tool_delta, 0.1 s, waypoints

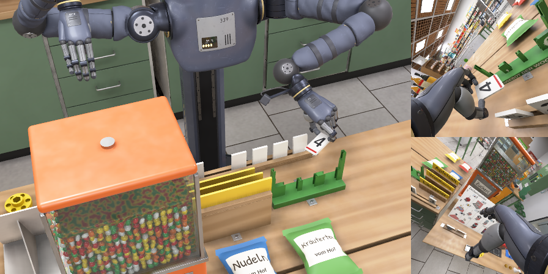R -331 773 1166, 0 100 0, 27 0 -96, 96, tips 15 -12 123, 21 106 124, 4 106 125, -13 107 122, -28 104 102. L 298 1048 1149, 36 92 -15, -46 32 83, 24, tips 16 -20 106, 16 -74 108, 6 -45 65, -10 -42 57, -21 -41 52. Base. Camera 2041, -3 67 75, 100 4 0

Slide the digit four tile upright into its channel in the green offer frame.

R500500500 L512487489522491524485t501497499i501505499m500500500r501500500l501500500 B500500500
